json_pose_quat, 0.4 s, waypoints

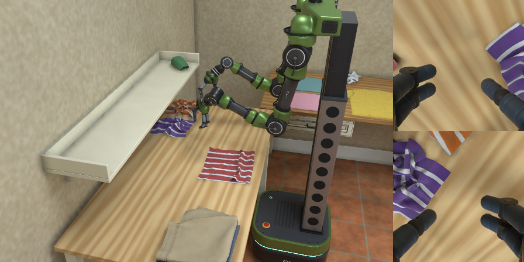R 595 -122 188, 24 5 -97, -76 -62 -22, 49, tips 0 -34 146, 12 33 146, -12 32 146. L 578 130 136, 24 -5 -97, 77 -60 22, 50, tips 0 34 145, 12 -33 147, -12 -33 146. Base. Camera 60 1904 1182, 25 -82 -51, -96 -27 -2
{"right": {"position": [0.595, -0.122, 0.188], "rotation": [0.075, -0.894, 0.432, -0.099], "gripper": 0.049, "thumb": [0.000, -0.034, 0.146], "index": [0.012, 0.033, 0.146], "middle": [-0.012, 0.032, 0.146]}, "left": {"position": [0.578, 0.130, 0.136], "rotation": [0.075, 0.889, 0.441, 0.099], "gripper": 0.050, "thumb": [0.000, 0.034, 0.145], "index": [0.012, -0.033, 0.147], "middle": [-0.012, -0.033, 0.146]}, "base": [0.000, 0.000, 0.000]}

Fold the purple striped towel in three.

{"right": {"position": [0.663, -0.090, 0.091], "rotation": [0.125, -0.868, 0.473, -0.081], "gripper": 0.050, "middle": [-0.012, 0.033, 0.146]}, "left": {"position": [0.663, 0.082, 0.084], "rotation": [0.124, 0.868, 0.473, 0.084], "middle": [-0.012, -0.033, 0.147]}, "base": [0.000, 0.000, 0.001]}
